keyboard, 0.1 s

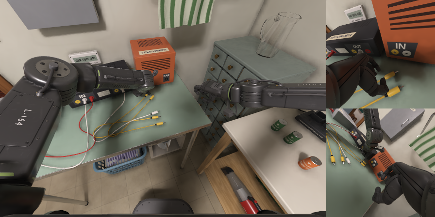R 160 391 392, -20 91 36, -70 -39 59, 13, tips 15 21 91, 14 58 91, 5 37 62, -8 34 55, -18 33 50. L -102 498 528, 29 92 26, 86 -13 -49, 12, tips 14 -22 90, 15 -57 91, 5 -37 63, -9 -34 56, -18 -33 50. Base. Head 0 50. Camera 528, 0 77 64, 100 0 0

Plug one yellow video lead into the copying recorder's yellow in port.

L> d1 f6 w2
